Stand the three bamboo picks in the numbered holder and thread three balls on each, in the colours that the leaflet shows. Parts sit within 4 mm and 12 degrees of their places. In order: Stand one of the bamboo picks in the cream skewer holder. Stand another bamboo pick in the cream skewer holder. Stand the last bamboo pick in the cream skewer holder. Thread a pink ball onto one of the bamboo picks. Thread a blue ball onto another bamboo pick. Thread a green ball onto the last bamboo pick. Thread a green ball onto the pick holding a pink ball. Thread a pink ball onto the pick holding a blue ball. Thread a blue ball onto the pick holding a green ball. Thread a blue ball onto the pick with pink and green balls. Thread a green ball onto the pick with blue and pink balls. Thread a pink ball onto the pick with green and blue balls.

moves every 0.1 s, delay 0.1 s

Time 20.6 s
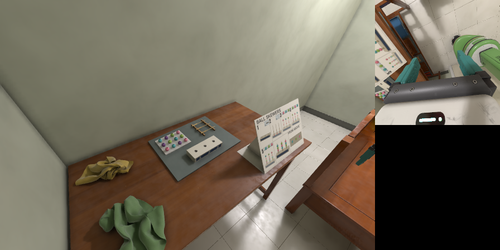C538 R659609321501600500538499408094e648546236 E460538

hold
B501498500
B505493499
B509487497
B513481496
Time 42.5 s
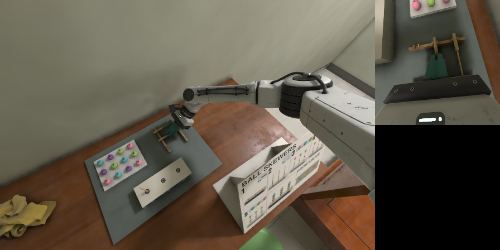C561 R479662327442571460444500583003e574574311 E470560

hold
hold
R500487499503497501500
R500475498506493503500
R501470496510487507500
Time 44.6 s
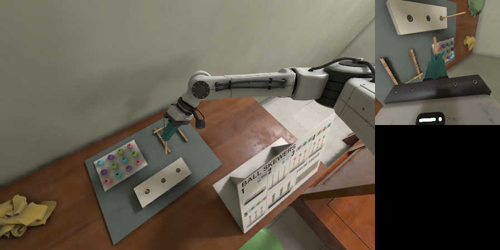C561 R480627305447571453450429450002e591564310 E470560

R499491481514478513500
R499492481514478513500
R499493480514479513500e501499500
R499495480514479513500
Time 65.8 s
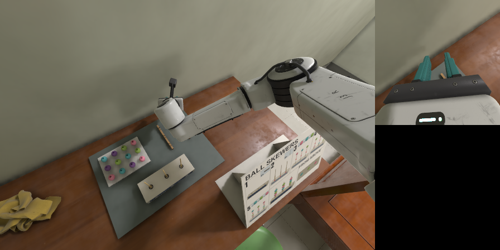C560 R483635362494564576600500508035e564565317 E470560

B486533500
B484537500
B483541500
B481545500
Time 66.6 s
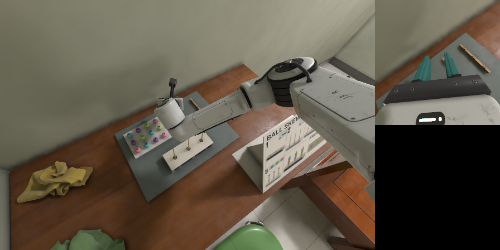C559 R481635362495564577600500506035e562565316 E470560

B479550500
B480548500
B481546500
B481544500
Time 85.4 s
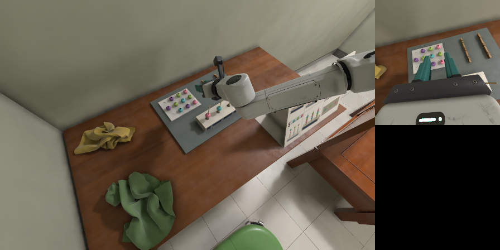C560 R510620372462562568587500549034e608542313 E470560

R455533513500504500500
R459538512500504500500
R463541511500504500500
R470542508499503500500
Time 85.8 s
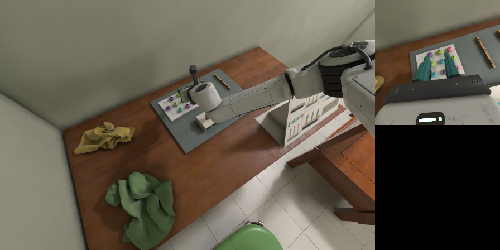C560 R492634378466563570590500544034e587555320 E470560

R476540506500502500500
R485532505
R491524502500501500500
R497513501
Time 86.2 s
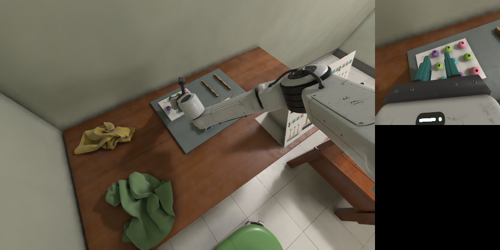C560 R483649380468563571591500542034e572568319 E470560

hold
hold
hold
R500506500
R500513500
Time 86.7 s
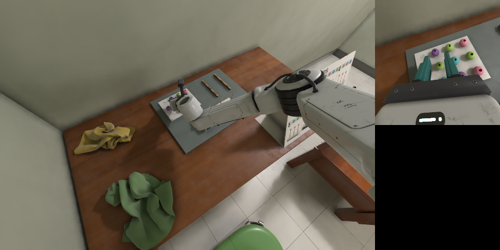C560 R482652381468563571591500541034e570571318 E470560

R500515500
R501513500500499500497
R500510499
R500507500500500500500e500509494
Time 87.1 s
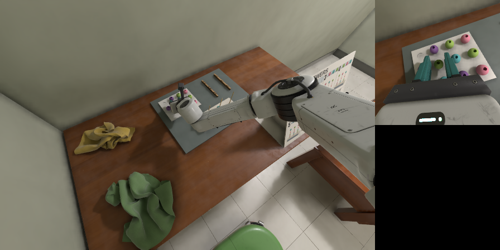C560 R482657381468563571591500542034e568575316 E470560

hold
R501501500500500500497
hold
R500500500500500500497
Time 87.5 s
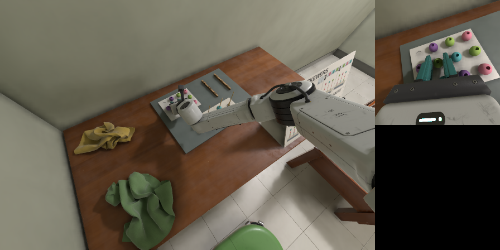C560 R482659381467563570591500542028e568577315 E470560

hold
R500499500500500500497
hold
R500499500500500500497
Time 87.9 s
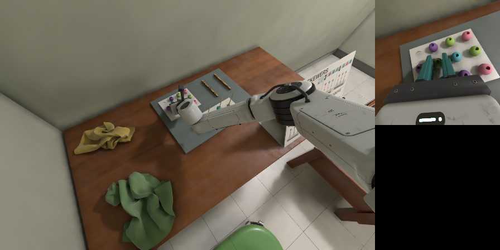C560 R482659381467563570591500542024e568577315 E470560

hold
hold
R501487499
R503473499
R512463499
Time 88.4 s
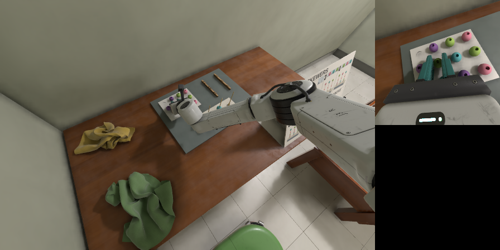C560 R482657380467563570591500542023e569576315 E470560

R522460498
R533461498500501500500
R540466497500502500500
R545471496500503500500
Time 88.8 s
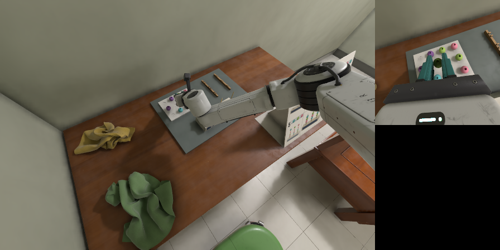C560 R491641380468563571591500541023e581564319 E470560

R547475496500504500500
R549478496500504500500
R550481496500504500500
R551483496500504500500
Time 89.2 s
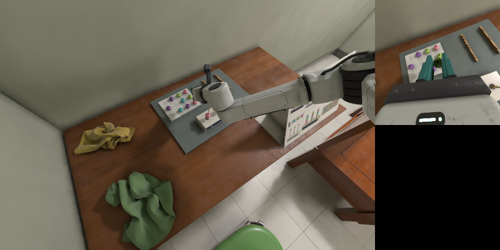C560 R510630378471563572593500537023e599555315 E470560

R551484496500504500500
R551486496500504500500
R550489495500504500500
R546493496500503500500
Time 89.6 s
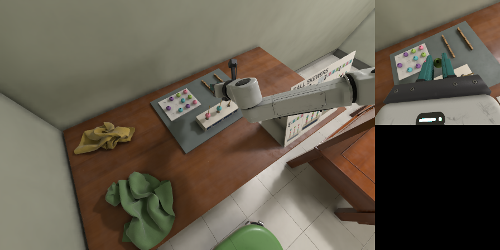C560 R532623376476563574595500531023e615547306 E470560

R539497497500502500500
R529501498
R519502498
R510502499
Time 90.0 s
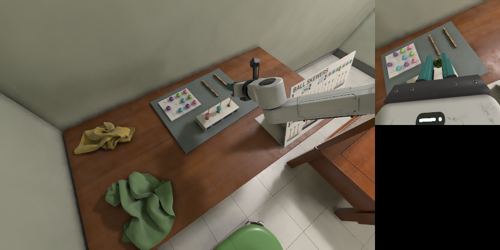C560 R548622375478563574596500528023e626543296 E470560

hold
hold
hold
R500502500
R500506500
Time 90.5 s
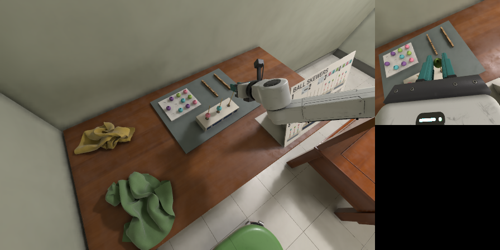C560 R551622375478563574596500528023e627543295 E470560

R500509500
R500510500
R500512500
R500514500
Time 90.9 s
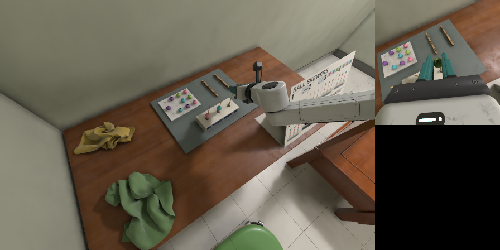C560 R551626375478563574596500528023e627546294 E470560

R500519500
R500522499
R500524499
R500524500
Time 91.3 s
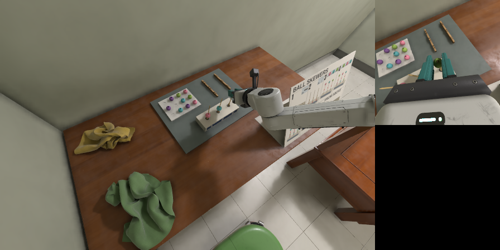C560 R551633375478563574596500528023e625553293 E470560

R500524500
R500523500
R500517500
R500509500500500500512
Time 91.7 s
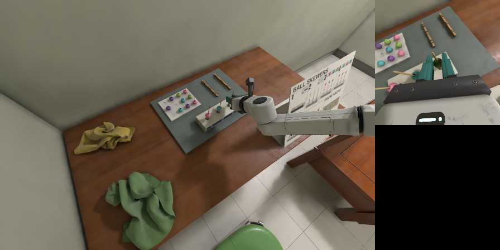C560 R551644375478563574596500528023e622562291 E470560

R501503500
hold
hold
hold
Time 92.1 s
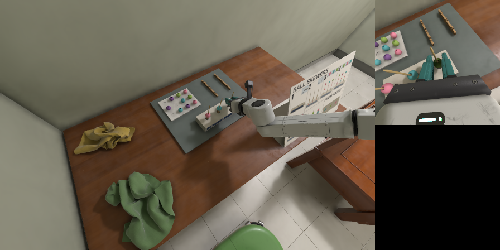C560 R551646375478563574596500528023e622564291 E470560

hold
hold
hold
R499485500
R499468500
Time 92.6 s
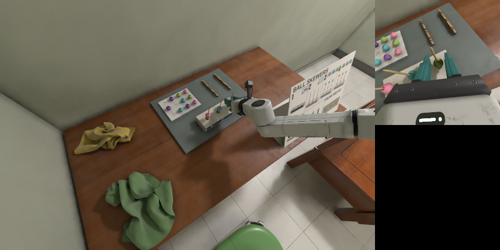C560 R551646375478563574596500528035e622564291 E470560

R500455500500501500500
R499449500499502500500
R495446502499504500500
R489447504499505499500
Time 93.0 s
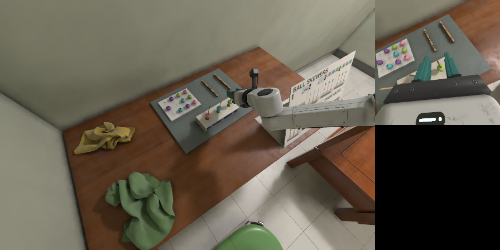C560 R551629375479563575596500527035e625549295 E470560

R481451506499505499500
R473457509499506500500
R463469513500507500500
R455482515500506500500
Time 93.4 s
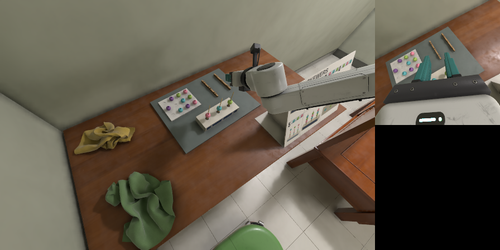C560 R544609377485564575598500520035e621531304 E470560

R451497516499506500500
R452509516499506500500
R453519516499506499500
R455525515500507500500
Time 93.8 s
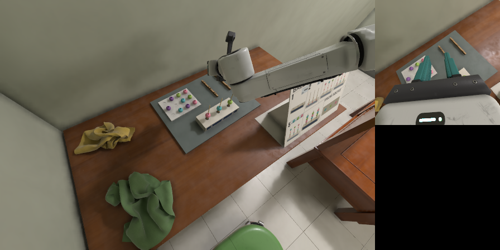C560 R524606384492565575599500511035e602532318 E470560

R458530514500507500500
R461534513500506500500
R464537512499506500500
R466540511499506500500
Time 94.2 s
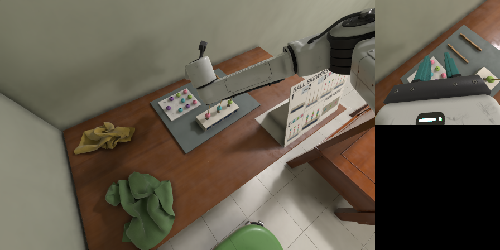C560 R506618390499566575600500501035e581545325 E470560

R469543510500505500500
R473545509500505500500
R478543507500504500500
R483539505
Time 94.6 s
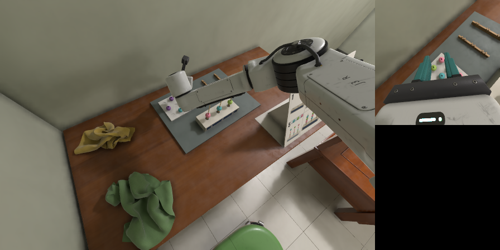C560 R492636395506567574600500493035e560559325 E470560

R489532504
R493524503500500500500
R497513502
hold
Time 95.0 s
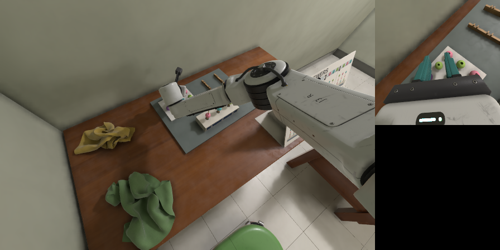C560 R487650397507567574600499490035e548568320 E470560

hold
hold
R500506500500500501500
R500512500
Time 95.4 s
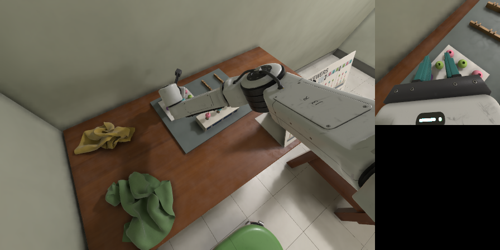C560 R486652397507567574600500490035e547569320 E470560

R500515500
R500513500500500500497
R500510500
R501507500
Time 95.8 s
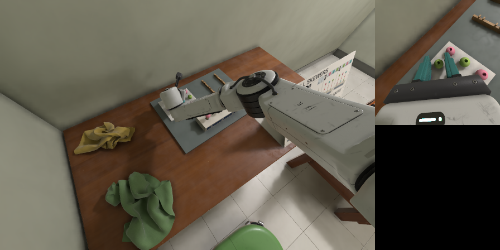C560 R486657397507567574600500490035e545572318 E470560

hold
R500501499500500500497
hold
R499499500500500500497
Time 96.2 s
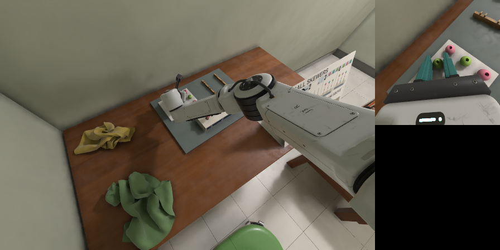C560 R486659397507567574600500490029e544574317 E470560

R499499500
R500499500501500500497
hold
R500500500500500500497
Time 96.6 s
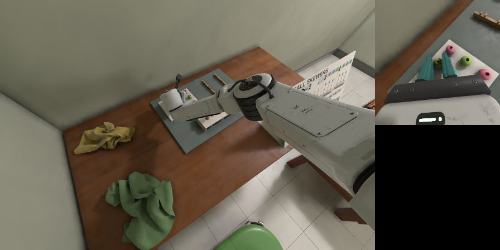C560 R486659397507567574600500490024e544574317 E470560

hold
hold
R500487500e506489507
R502474498
R510464491
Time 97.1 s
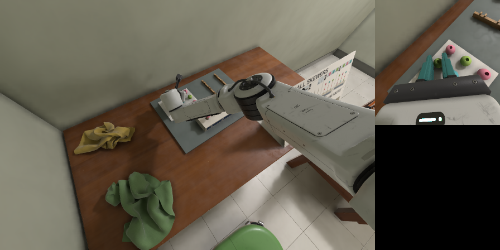C560 R486657397507567574600500490023e544572318 E470560

R517463481
R523463475
R526467471500501500500e542480506
R529471468500503500500e539483503
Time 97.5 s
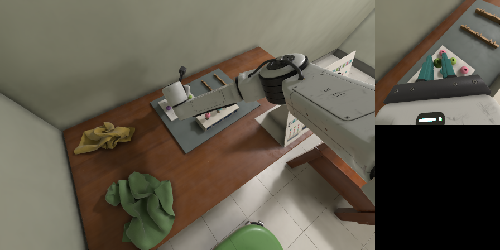C560 R492642390507567574600501490023e560563323 E470560

R530474466500503500500e536486500
R531477465500504499500
R532478465500504499500
R532480464500504500500
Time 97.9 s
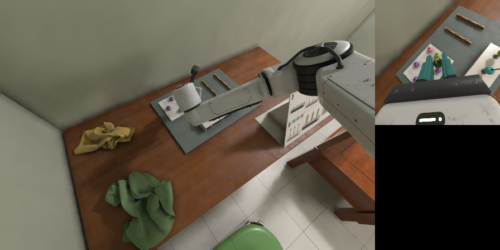C560 R505631376510567574599501487023e576557323 E470560

R532482465500504500500
R529487468
R525491473
R519495480
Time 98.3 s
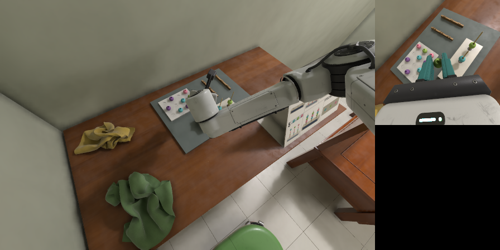C560 R517623361513567573598501483023e590554320 E470560

R512498486500501500500
R506500493
hold
hold
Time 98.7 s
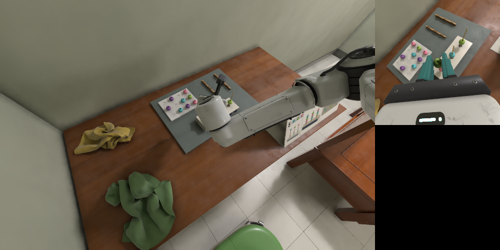C560 R523622355513567573598501482023e595554317 E470560

R500500500
hold
R500502500
R500505500500501499500
R500507500
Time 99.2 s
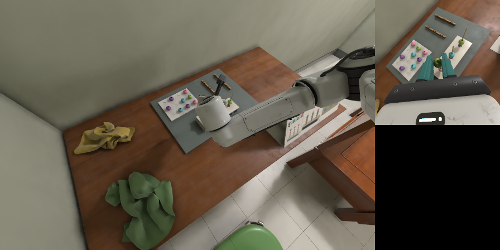C560 R523623355513567573598501481023e595554317 E470560

R500509499
R500511499
R500513500
R500516500
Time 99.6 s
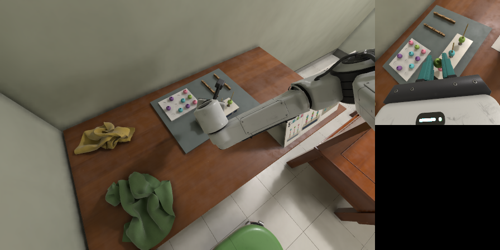C560 R523627355514567573598500481023e594557317 E470560

R500520500
R500523499
R500523500
R500519500
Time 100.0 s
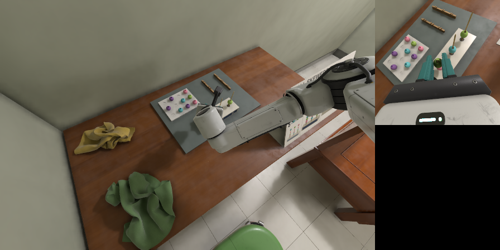C560 R523636355515567573598500481023e592561316 E470560

R500512500
R500506499500499500512
hold
hold
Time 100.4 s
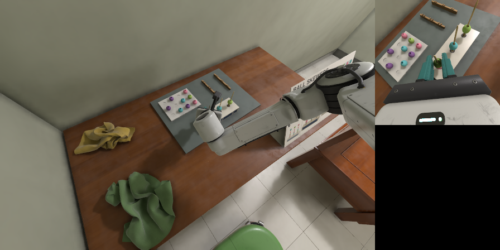C560 R523641355514567573598500481023e591564315 E470560

hold
hold
hold
hold
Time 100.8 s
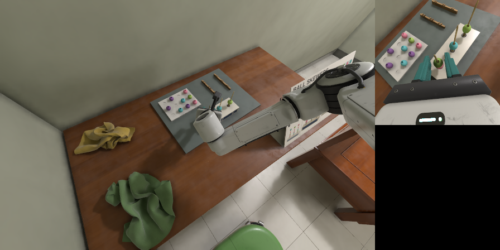C560 R523641355514567573598500482035e591564315 E470560

hold
R500486500
R500471501
R497459507
R493457514500501500500
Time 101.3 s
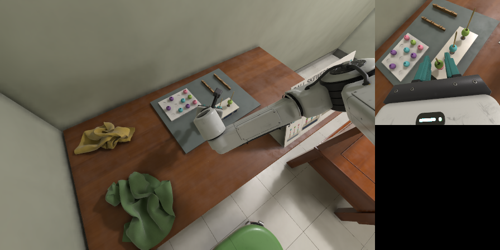C560 R523635355514567573598500482035e592561316 E470560

R487470527500502500500
R482489538499504500500
R481511541498508501500e468504511
R482526538498510501500
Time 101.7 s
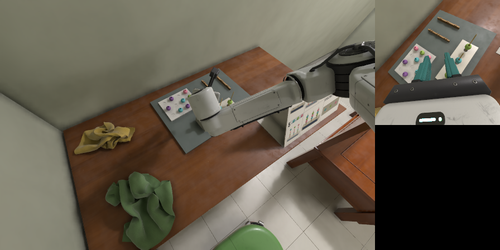C560 R518623366516567572598500478035e588554320 E470560

R485537532498511501500
R488543526498511501500
R491543519498510501500
R494540513499507501500
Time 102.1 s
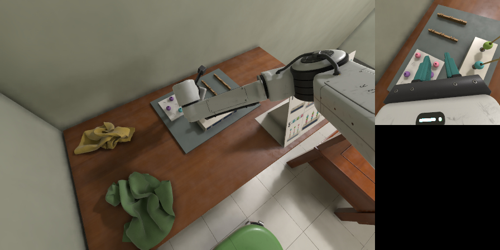C560 R512637380526570567593500463035e572562322 E470560

R496532507
R498523504500501500500
R499512501
R500505500
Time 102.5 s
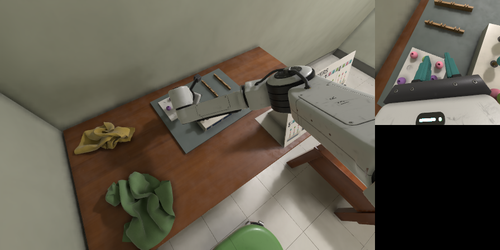C560 R510650384531571564590500457035e562570319 E470560

hold
hold
hold
R500506499
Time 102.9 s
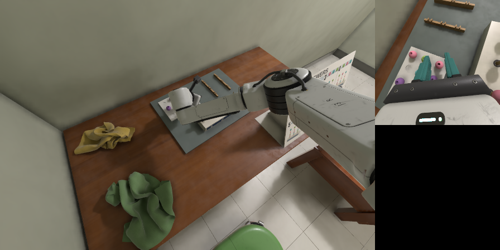C560 R510652384530571564590500457035e562571319 E470560

R500512499
R500514500
R500513500500500500497
R500511499
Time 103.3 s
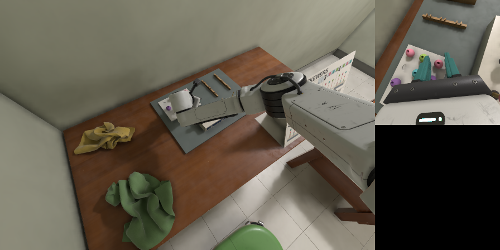C560 R510657384531571564590500457035e560573318 E470560

R500507500
hold
R499501500500500501497
R500500499
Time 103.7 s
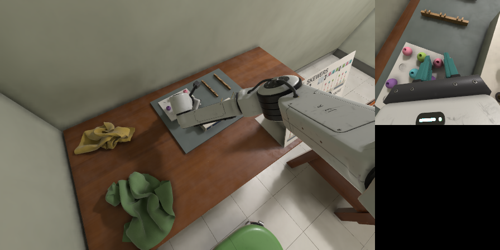C560 R510659384531571564590500457030e559575317 E470560

R500500499500500500497
hold
R500499500500500500497
hold
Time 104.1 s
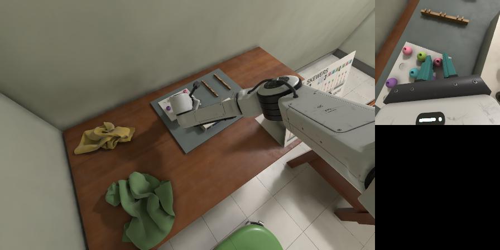C560 R509659384530571564590500457024e559575317 E470560

R500499500500500500497
R500500500
hold
R500498500
R500487500e505491505
R501475499500499500500e512484509
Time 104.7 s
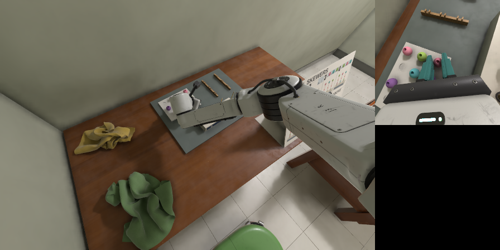C560 R509659384530571564590500457022e559575317 E470560

R504463498500493500500e526477510
R506456496500487500500e538471510
R512453493500482500500e548466507
R518457488500479500500e556464501
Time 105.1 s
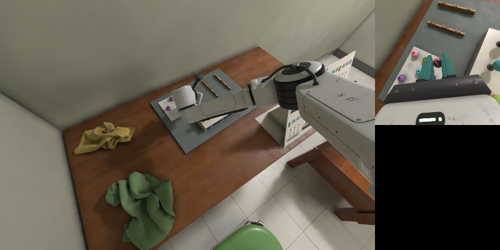C560 R511645383524571566594500466022e569565321 E470560

R524462484500478500500e558463495
R528467480500479500500
R532473477500483500500
R535479476500487500500
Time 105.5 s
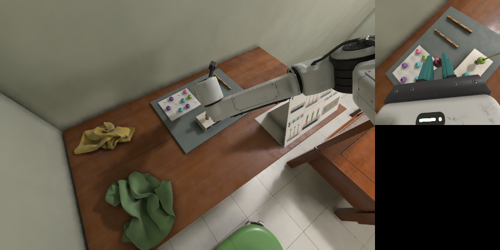C560 R520628377503571571600500496022e593550319 E470560

R533487478
R528493481
R520498485499499500500e520498485
R514500490e515503487
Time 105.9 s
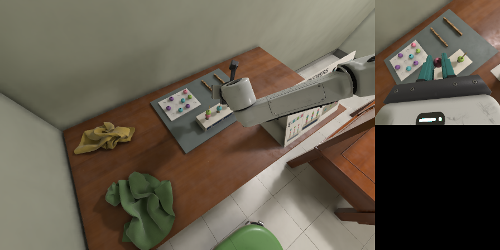C560 R533622367495571571600500507022e610542311 E470560

R507501495e508505492
hold
hold
R501503500
